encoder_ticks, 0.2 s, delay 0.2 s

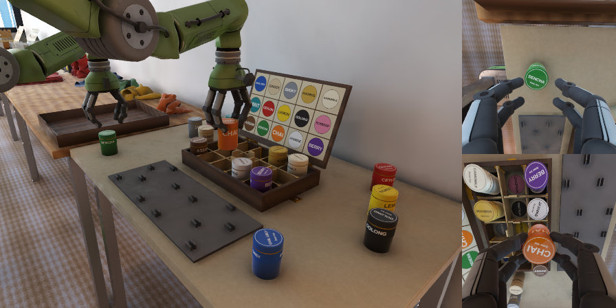R joints -18 25 24 51 137 124 -24, 574 -33 943, 1 0 -100, -100 1 -1, 33, tips 18 -24 146, 18 25 146, -18 25 146, -18 -25 146. L joints 25 -4 15 96 129 137 -77, 400 346 894, 1 0 -100, 100 -1 1, 49, tips 19 33 146, 18 -32 147, -18 -33 146, -18 33 147. Torso joints 826. Base. Camera 87 -633 1189, 59 71 -39, 77 -64 1
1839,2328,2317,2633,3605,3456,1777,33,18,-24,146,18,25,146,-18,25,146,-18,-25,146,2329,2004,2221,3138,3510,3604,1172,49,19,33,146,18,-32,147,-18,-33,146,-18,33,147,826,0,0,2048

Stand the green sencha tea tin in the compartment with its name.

1840,2326,2321,2636,3603,3460,1774,19,18,-14,143,18,9,141,-18,9,141,-18,-10,141,2329,2003,2222,3140,3509,3606,1171,49,19,32,146,18,-33,147,-18,-32,146,-18,33,147,825,-5,0,2047
